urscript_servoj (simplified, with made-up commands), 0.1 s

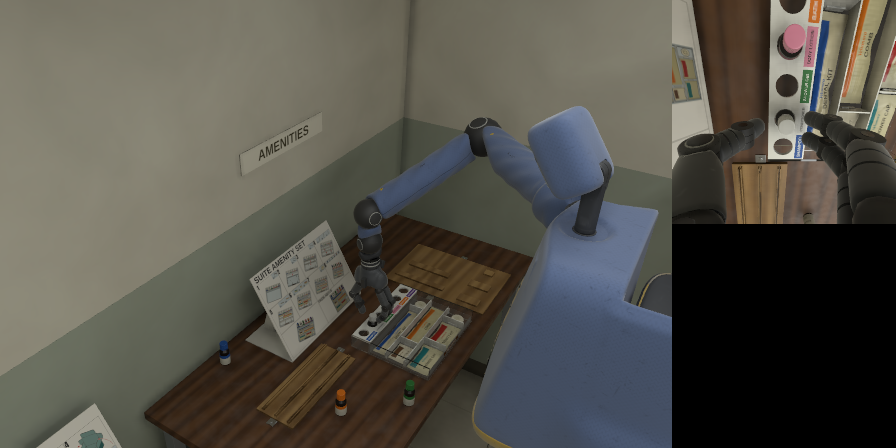R joints 94 46 -118 109 -67 -2 -29, 669 -293 89, -7 0 -100, -100 1 7, 50, tips 0 -37 177, 15 36 178, -15 36 178. Torso joints 871. Base. Camera -95 1083 1365, 47 -72 -52, -84 -55 0
servoj([1.6404, 0.8088, -2.0546, 1.8996, -1.1739, -0.0358, -0.5020])
rq_move(171)
set_thumb([0.000, -0.037, 0.177])
set_index([0.015, 0.036, 0.178])
set_middle([-0.015, 0.036, 0.178])
set_torso([0.871])
set_base([0.000, 0.000, 0.0000])

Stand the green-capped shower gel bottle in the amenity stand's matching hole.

servoj([1.6836, 0.8067, -2.0560, 1.9662, -1.1969, -0.0205, -0.4389])
set_thumb([0.000, -0.037, 0.176])
set_middle([-0.015, 0.035, 0.178])
set_base([0.000, 0.000, 0.0003])
